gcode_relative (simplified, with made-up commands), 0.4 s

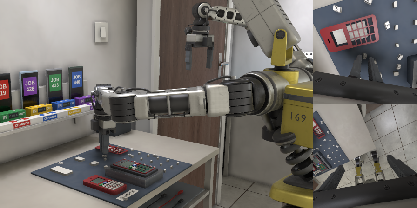R 401 -44 332, 0 0 -100, 0 -100 0, 110. L 535 310 36, 0 0 -100, -97 24 0, 17. Base. Camera -486 1020 466, 71 -67 -20, -68 -73 2

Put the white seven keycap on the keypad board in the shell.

T2 G91 G1 X0.2 Y-0.3 Z-3.7 A0.0 B0.2 C0.2 S17.2
